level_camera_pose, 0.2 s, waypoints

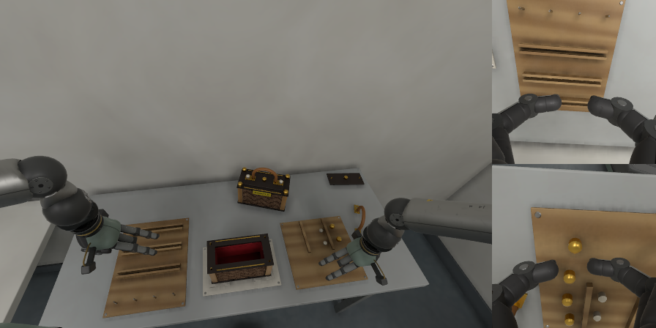R 355 787 254, 0 100 0, -97 0 -25, 27, tips 0 -25 129, 23 101 130, 0 20 130, -23 103 129. L -355 626 236, 0 100 0, -99 0 -13, 25, tips 0 23 129, 23 -102 129, 0 -20 130, -23 -102 129. Base. Camera 828, 0 75 66, 100 0 0
R589697313500600500403500475027t500500500i500500500m500500500r500500500 L411656309500600500401500487025t500500500i500500500m500500500r500500500 B500500500

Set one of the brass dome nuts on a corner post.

R588700313500600500403500474027t500501500i500501499m500501500r500499501 Lm500499500
